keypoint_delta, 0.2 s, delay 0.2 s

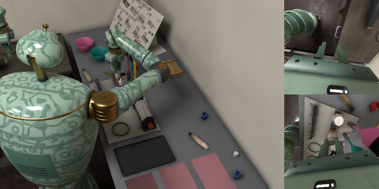R -127 1016 1213, 0 100 0, 64 0 77, 20. L -647 897 1205, 0 100 0, -31 0 95, 36. Base. Camera 1160, 0 70 71, 100 0 0

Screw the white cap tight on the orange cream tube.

R500501501503499502497499495 L500500500 B500500500
